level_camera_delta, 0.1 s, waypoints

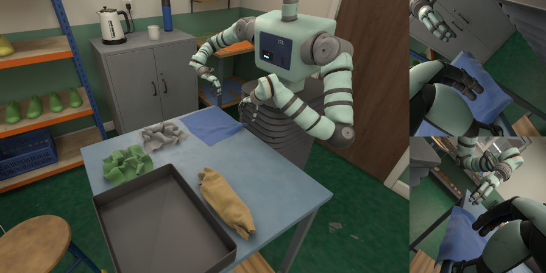R 53 521 1038, 24 88 -42, 42 -48 -77, 47, tips 13 10 105, 17 69 105, 4 69 105. L 180 520 828, 0 100 0, 54 0 -84, 46, tips 12 -10 105, 18 -69 105, 3 -69 105. Base. Camera 576, -1 60 80, 100 1 0

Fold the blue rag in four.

R490490495509517500500t500499499i500501500m500501500 L492490492501483500499t500500500i500499500m500500500 B500499500
